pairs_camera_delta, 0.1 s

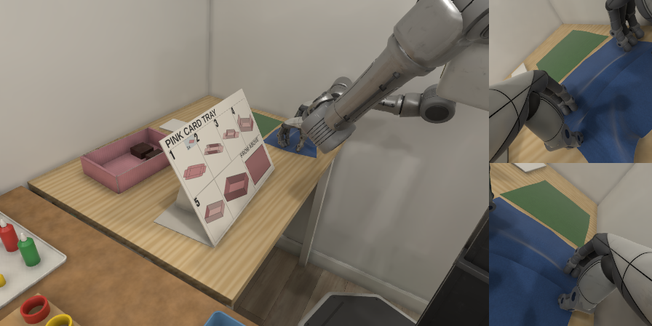R 263 -154 1415, -9 83 54, -82 -37 43, 37, tips 13 19 134, 25 71 136, 6 73 135, -11 73 131. L 184 -71 1273, -9 83 55, 74 42 -52, 37, tips 13 -18 134, 25 -70 136, 7 -72 136, -12 -71 132. Base. Camera 630, 7 -84 -54

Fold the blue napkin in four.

R: position x=+0 y=+3 z=+1 rotation rx=+0.1 ry=-0.1 rz=+0.2 grip=-10 thumb thumb_x=+1 thumb_y=+6 thumb_z=+0 index index_x=+0 index_y=-6 index_z=+0 middle middle_x=+0 middle_y=-5 middle_z=+0 ring ring_x=+0 ring_y=-5 ring_z=+0 | L: position x=-1 y=+2 z=+1 rotation rx=+0.3 ry=-0.2 rz=+0.3 grip=-11 thumb thumb_x=+1 thumb_y=-6 thumb_z=+0 index index_x=+0 index_y=+6 index_z=+0 middle middle_x=+0 middle_y=+6 middle_z=+0 ring ring_x=+0 ring_y=+6 ring_z=+0 | base forward=+0 left=+0 turn_left=+0.0
